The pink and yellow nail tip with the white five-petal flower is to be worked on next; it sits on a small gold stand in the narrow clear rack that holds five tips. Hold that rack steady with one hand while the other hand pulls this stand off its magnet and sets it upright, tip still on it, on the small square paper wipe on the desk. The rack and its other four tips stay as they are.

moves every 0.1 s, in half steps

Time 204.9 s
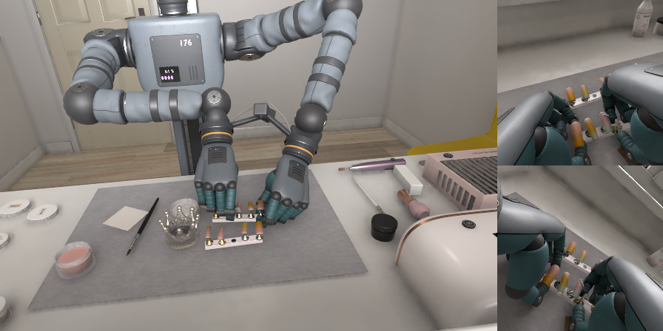C527 R487588372503600491502491400004t517533606i518560608m506544574r490541566l479539560e417540403 L500591370446584497495500600003t516467606i518442609m506455563r490457557l478458552e548504436

R497500499t500505500i501495500
Ri501495500
Ri501494499
R498498501t500497500i500499499
Rt500499499i500498498m500500499r500500499l500500499
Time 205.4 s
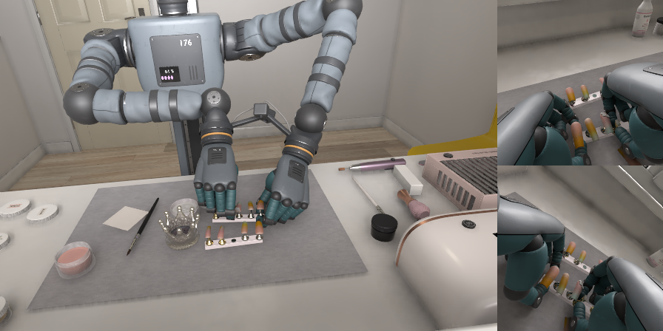C527 R487589371503600491502491400000t517536606i519555608m506544574r490541566l479539560e417540403 L500591370446584497495500600003t516467607i518442609m506455563r490457557l478458552e548504436

Rt501502498i501497498m500500497r500500497l501500497
Ri501496498
Rt501504498i501495498m500500497r499500497l501500497
Rt500504498m500500497r499500497l501500497
Rm500500497r500500497
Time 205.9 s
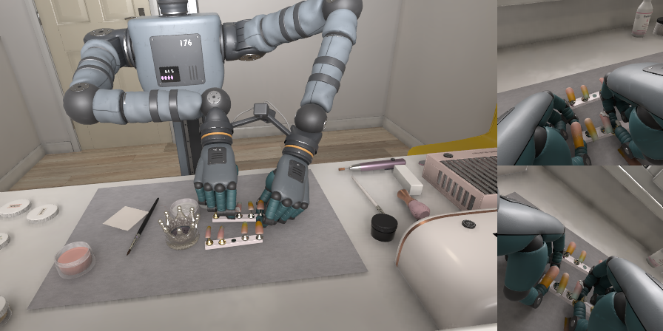C527 R487589371503600491502491400000t518537605i520553607m506544570r490540561l479539555e417540403 L500591370446584497495500600003t516467607i518442609m506455563r490457557l478458552e548504436

Rt500505498i500496498m500500497r500500497l500500498
Rt501506498i501495497m500500497r500501497l500500498
Rt501507497i501493496m500500497l500501498
Rt501507497m500500497r500501498
Rt501508497i501492496m500500497r500501498l500501499
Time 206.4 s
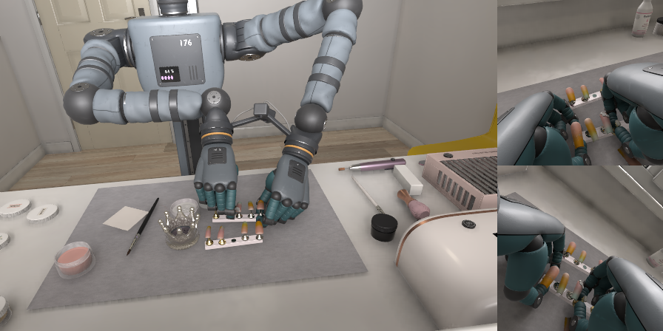C527 R487588371503600491502491400000t517537606i519553607m506544565r490541558l479540552e417540403 L500591370446584497494500600003t516467607i518442609m506455563r490457557l478458552e548504436

R498496501m500501498l500501499
R496494502499502498500
R496494502497502499500t501508496m500501499r499501499l500501499
R496494502496500500500
R499494503
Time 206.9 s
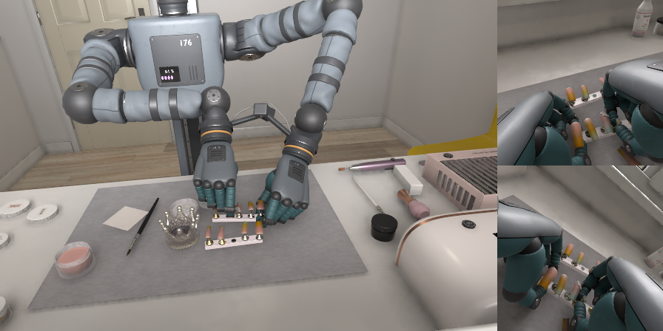C527 R487587371504599489502489401000t517538606i519553608m506545563r490543556l478542551e417539403 L500591370446584497495500600003t516467607i518442609m506455563r490457557l478458552e548504436

R496494502496500500500
R496494502496500500500
R496496502e499492498
hold
hold
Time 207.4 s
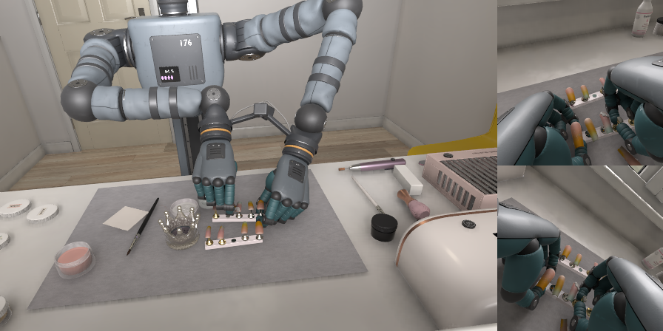C527 R487586371504599486502486401000t517538606i519553608m506545563r489543556l478542551e417538403 L500591370446584497495500600003t516467607i518442609m506455563r490457557l478458552e548504436

hold
R494494502496498500500t501507496i501493495
R490488502493494499500t501506497i501494496
R492482501495492498500t501505497
R494480501497490497500
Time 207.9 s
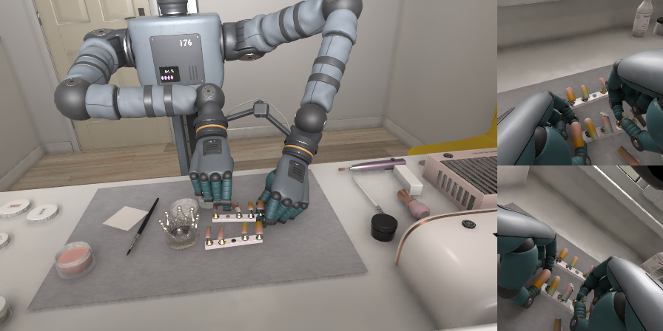C527 R486584371505598483506483402000t517537606i519553608m506545562r489543556l478542551e414537402 L500591370446584497495500600003t516467607i518442609m506455563r490457557l478458552e548504436

R496480502497490497500t501505498i501495497
R494480502497490499500t501504498
R482468503502488499500
R466456506506486499500
R442464507507490501500
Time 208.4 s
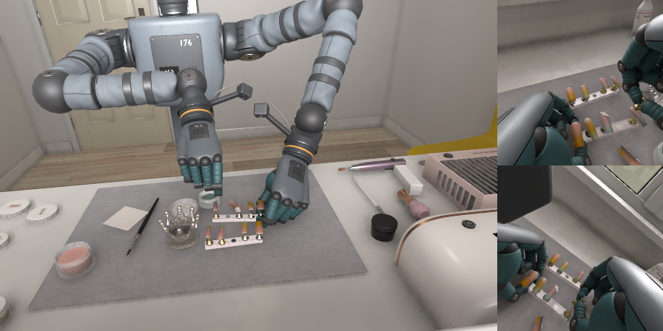C527 R481575372508599485517484403000t517537606i519552608m506545562r489543556l478542551e406532401 L500591370445584497495500600003t516467607i518442609m506455563r490457557l478458552e548504436

R425482508505492502500
R417494505
R417500505503496501500
R417502505503496503500
R417502505503498503500
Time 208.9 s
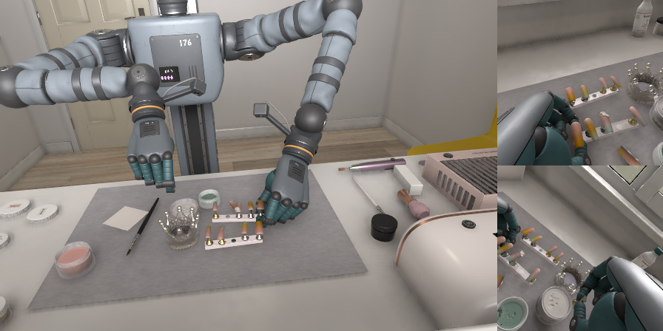C527 R458574373507599488521487403000t517537606i519552608m506545562r489543556l478542551e384530405 L500591370446584497495500600003t516467607i518442609m506455563r490457557l478458552e549504436

R417502505505498502500
R417504505
R421514503503498501500
R430526504503498501500
R451538503503498501500
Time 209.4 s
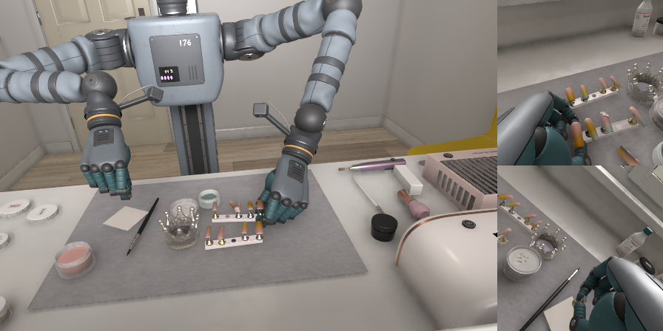C527 R438579374506599491523490403000t517537606i519552608m506545562r489543556l478542551e364530416 L500591370446584497495500600003t516467607i518442609m506455563r490457557l478458552e549504436

R471544504
R483540501
R489528500
R496514502
hold
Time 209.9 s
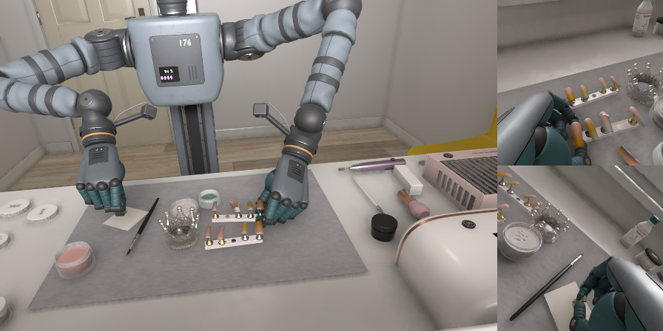C527 R435587374506599492524491403000t517537606i519552608m506545562r489543556l478542551e360533420 L500591370446584497494500600003t516467607i518442609m506455563r490457557l478458552e549504436

hold
hold
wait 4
R501506502t501503499i501496497
R501512502t501502499m500500501r500500501l500500501
R501512502i501497498m500499502l501500501
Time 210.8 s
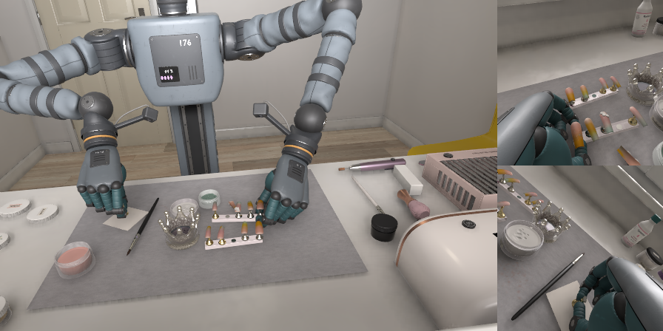C527 R435588374506599492524491403000t518537606i520552607m506545563r490542557l478542551e360534419 L500591370446584497495500600003t516467607i518442609m506455563r490457557l478458552e548504436

R501510502i500497498m500499503r500500502l501499502
R501508502
Rt501502500m500500502r500499502
R501502502498500501500i501498499l500500501 Lt502496498i501505497m500501501
hold
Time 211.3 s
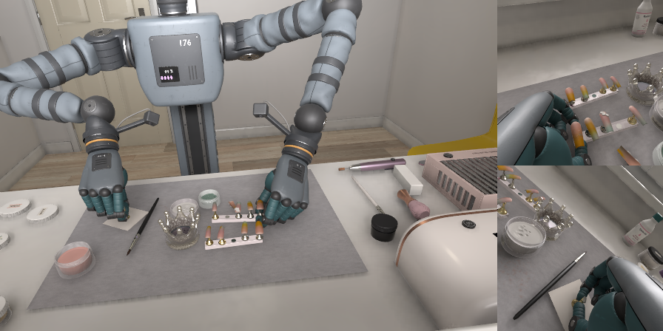C527 R435590374506599491524490403000t518537607i519552608m506544566r490541559l478541554e361535419 L500591370446584497494500600003t517467607i518442608m506455564r490457557l478458552e548504436

Rt500502499i500498499m500500501r500500501
hold
Rm500500501l501500501
hold
Lt500497498i501504498
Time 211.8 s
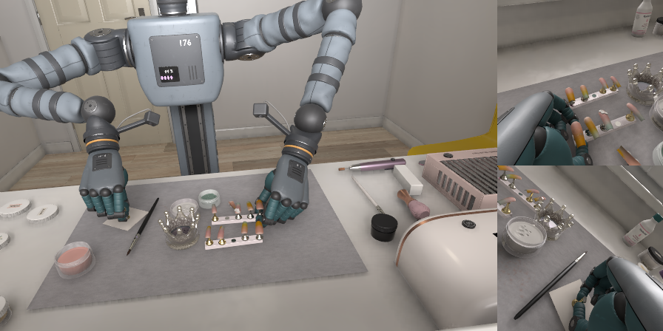C527 R435590374506599491524490403000t518537606i519553608m507544567r490542560l479541555e361535419 L500591370446584497495500600003t518467607i518442608m506456564r490457557l478458552e548504436

Rt500501500i500499500l500500499 Lt500499499i500501499
Rt500499500i500501500 Lt500501500i500499500
Rt500498500i500501500 Lt500502500i500499500
Rt500498500i500502500 Lt500503501i500498500
Rt500497500i499503499m500500499 Lt500503500i500497500
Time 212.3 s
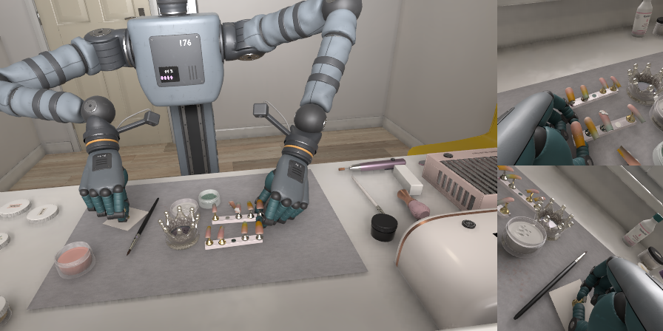C527 R435590374506599491524490403000t518535606i519555608m506544567r490542560l478541554e361535419 L500591370446584497494500600006t518469607i518440608m506456564r490457557l478458552e548504436

Rt500495501i499507500m500500501r500500501l500500501 Lt500504500i499494500m500500502r500501501l500501501
Rt500495500i499509500m500500502r500499503l500500502 Lt500502500m500501505r500502503
Rt500498500r500498503l500500503 Lm500501507r500501503l501502503
Rm500500502r500499503l500500502 Lm500500506r500503504l501502504
Rm500499505r500500502l500500502 Lm500500504r500501506l501501506
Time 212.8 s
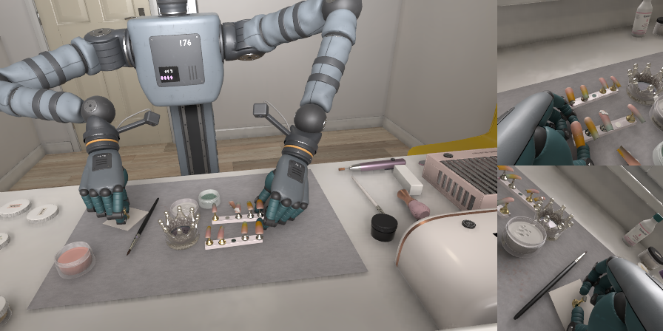C527 R435590374506599491524490403009t518530607i518564608m507544570r490540564l478541557e361535419 L500591370446584497494500600011t518472607i517434608m506457572r490460561l478461556e548504436

Rr500500502 Lm500500503
Rr500500502 Lr500499503l501500502
Rl501500501 Ll500500501
Lr500500501
Rl501499501
hold
hold
Rl500499501
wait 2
L501500502
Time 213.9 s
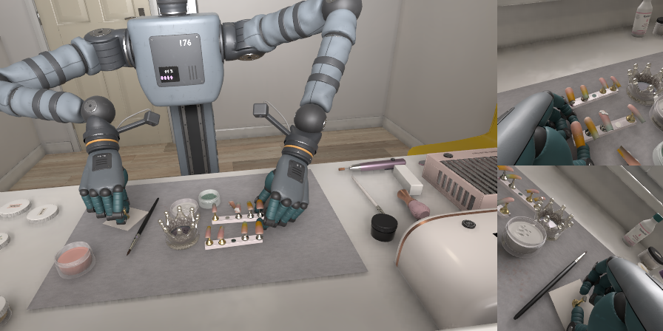C527 R435590374506599491524490403008t518530607i518564608m507543574r490540566l479539560e361535419 L500591370446584497495500600011t518472607i517434608m506457574r490460566l478461559e548504436

hold
L499498503
hold
hold
hold
Le490492491
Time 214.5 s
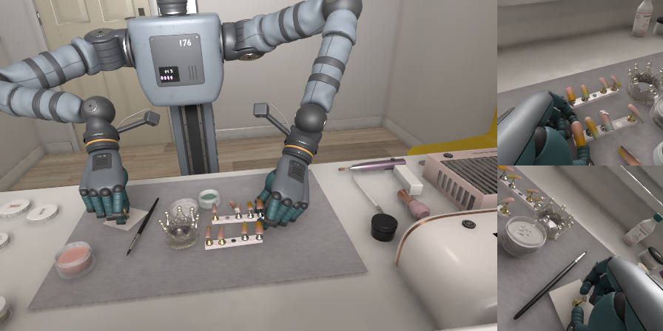C527 R435590374506599491524490403008t518530607i518564608m507543574r490540566l479539560e361535419 L500591370446584497494500600011t518472607i517434608m506457574r490460566l478461559e549504437

Le480486483
R498498501 L499500503e480486484
R498484501 L508498503e497498497
R499468503 L520496502e520512517
R501458502 L529494503e527518523
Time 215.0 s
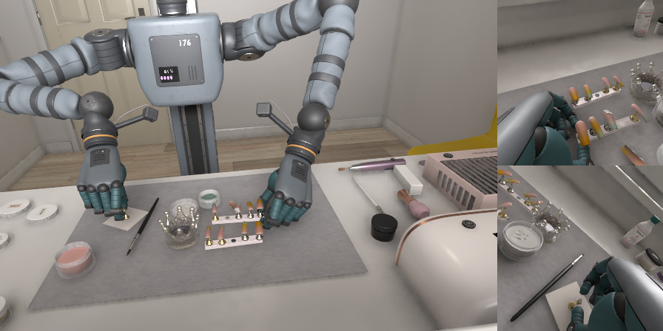C527 R435587374506599491524490403008t518530607i518564608m507543574r490540566l479539560e361534419 L502590370446584497495500600011t518472607i517434608m506457574r490460566l478461559e547502436

R501456502 L532496504e512504512
R499454503 L525488507500502496500e494482502
R498454501 L515478509500504489500
R498460501 L509472511501506487500
R499470503 L506470515500506485500
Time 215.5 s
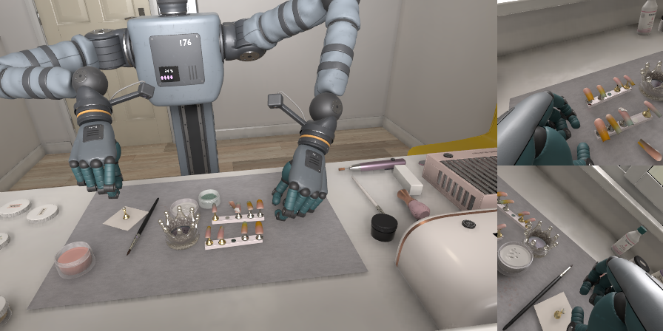C527 R435575374506599491524490403008t518530607i518564608m507543574r490540566l479539560e360528419 L509586372451587499497500600011t518472607i517434608m506457574r490460566l478461559e547497439

R499482503 L492470523499510478500
L479474533500514474500
L466480536499516472500e517502525
L457490536498516470500e519518514
L448498531496516471500e508522494
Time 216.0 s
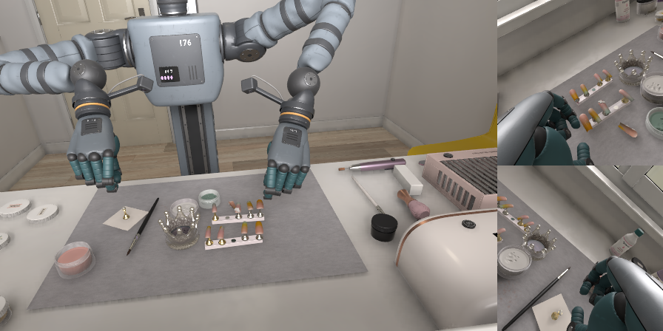C527 R435572374506599491524490403008t518530607i518564608m507543574r490540566l479539560e360527419 L504580379473596502509500600011t518472607i517434608m506457574r490460566l478461559e551495446

L443504529494516472500
L440506528494514470500
L444506526494514472500
L458518520496510480500
L475528513498504490500
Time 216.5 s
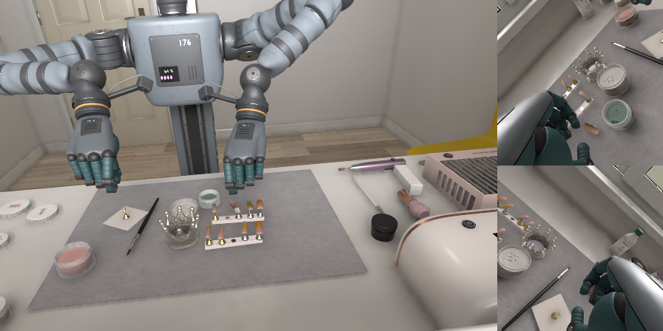C527 R435573374506599491524490403008t518530607i518564608m507543574r490540566l479539560e360527419 L490583386498600499522501597011t518472607i517434608m506457574r490460566l478461559e545496437

L490530507498502496500
R501498502 L500526504
L502516504
L501504502
hold
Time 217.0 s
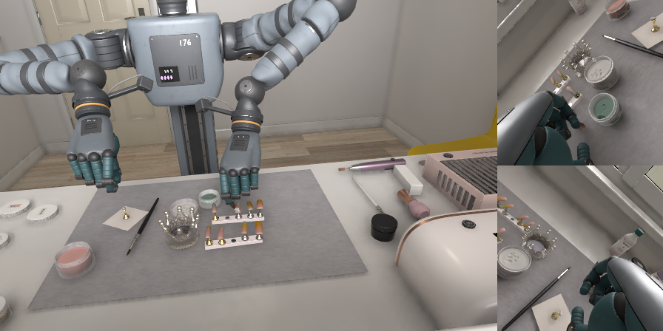C527 R435572374506599491524490403008t518530607i518564608m507543574r490540566l479539560e360527419 L489588387500600498523502597011t518472607i517434608m506457574r490460566l478461559e545501434

hold
hold
hold
L503500501
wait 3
L498504501
L498508501
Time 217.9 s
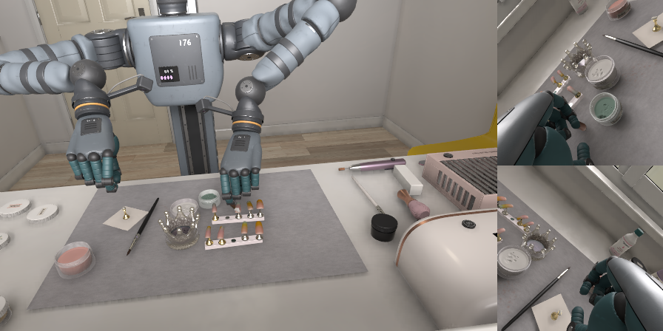C527 R435572374506599491524490403008t518530607i518564608m507543574r490540566l479539560e360527419 L489589386500600498523502597011t518472607i517434608m506457574r490460566l478461559e545501434

L498508501
L500506500
L501504502
L499504503
L499502503
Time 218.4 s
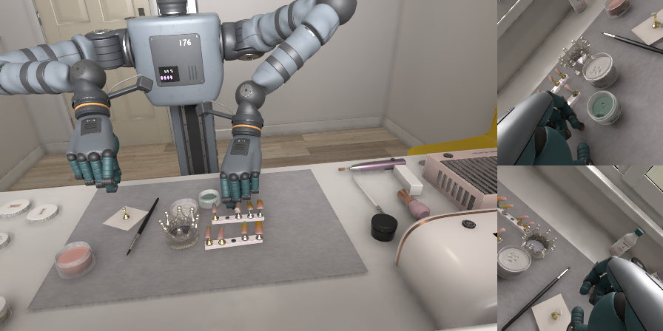C527 R435572374506599491524490403008t518530607i518564608m507543574r490540566l479539560e360527419 L489591386500600498523502597011t518472607i517434608m506457574r490460566l478461559e545503433

hold
hold
L508500509
L515500515i500501499
L519500518
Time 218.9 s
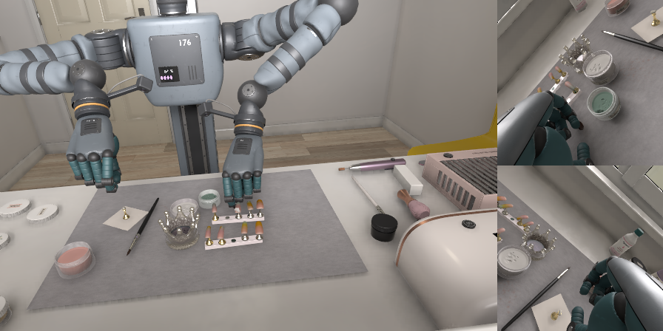C527 R435572374506599491524490403008t518530607i518564608m507543574r490540566l479539560e360527419 L491591387500600498523502597011t518472607i517435608m506457574r490460566l478461559e546503434

L519500518
L519500518
L519500518i500500501
L519500518
L518498516
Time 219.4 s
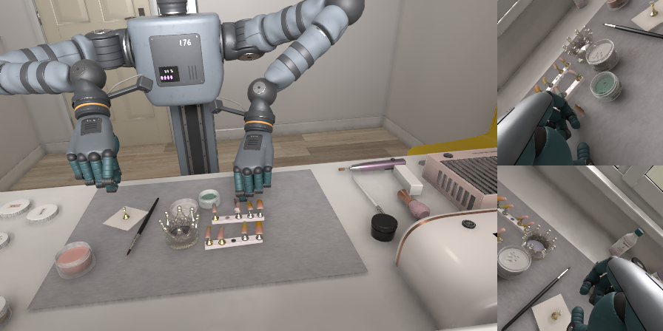C527 R435572374506599491524490403008t518530607i518564608m507543574r490540566l479539560e360527419 L496591392500600498523502597011t518472607i518435608m506457574r490460566l478461559e551504440

L518498516
L516500517e506492515
L513500514e502492510
L508498509
L504496505
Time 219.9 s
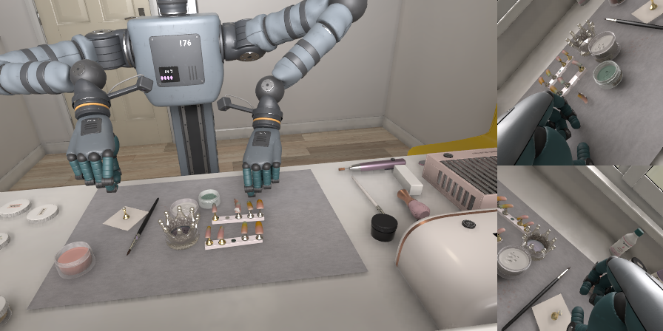C527 R435572374506599491524490403008t518530607i518564608m507543574r490540566l479539560e360527419 L500591395500600498523502597011t518472607i518435608m506457574r490460566l478461559e554503445

L501490502502502499500
L499484498502514499500
L497482493502526499500
L499486492502530499500
L499492494502532499500
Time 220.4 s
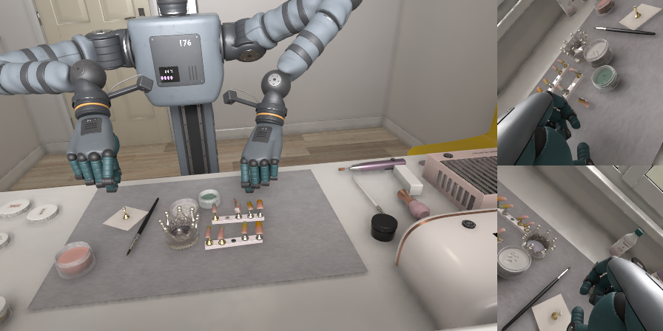C527 R435572374506599491524490403008t518530607i518564608m507543574r490540566l479539560e360527419 L500587394500600500539500592011t518472607i518435608m506457574r490460566l478461559e552496446

L498496494502532499500
L498496494500532500500
L499496494500532500500
L500498496500530500500
L498498496500530500500
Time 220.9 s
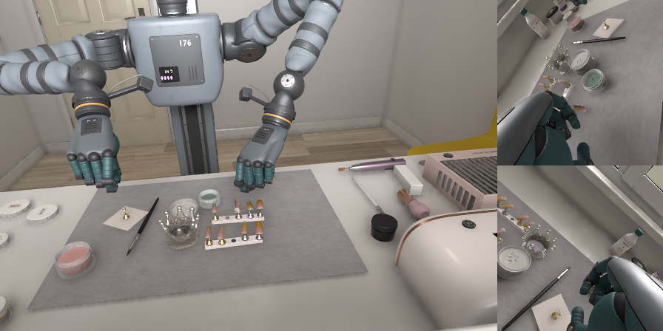C527 R435572374506599491524490403008t518530607i518564608m507543574r490540566l479539560e360527419 L500586392500600500564499576011t518472607i518435608m506457574r490460566l478461559e544488442

L498500494502532499500
L498500494502532499500e475496476
L496500495500532500500
L498498496500532500500e499512487
L498498496500530500500
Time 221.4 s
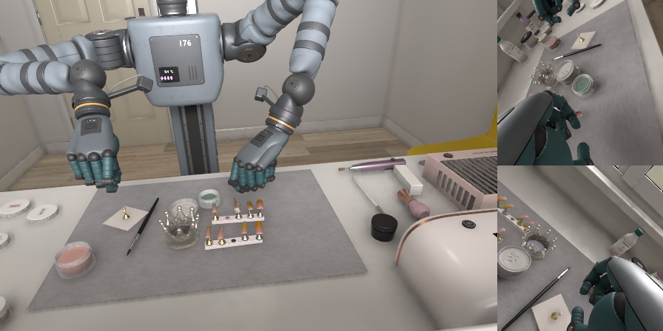C527 R435572374506599491524490403008t518530607i518564608m507543574r490540566l479539560e360527419 L499586390501600501585499553011t518472607i518435608m506457574r490460566l478461559e539487437

L499500498500518500500
L500500500e502506495
Le504504498
hold
L499496503500498500500
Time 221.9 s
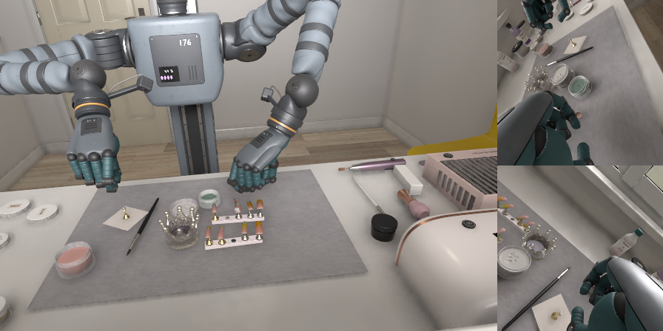C527 R435572374506599491524490403008t518530607i518564608m507543574r490540566l479539560e360527419 L499586390501600501589498546011t518472607i518435608m506457574r490460566l478461559e539488437

L498480501498488501500
L496464500499478503500e501478522
L488466497499472503500e496480517
L482476493500470500500e494486507
L478484490499472498500e494494501
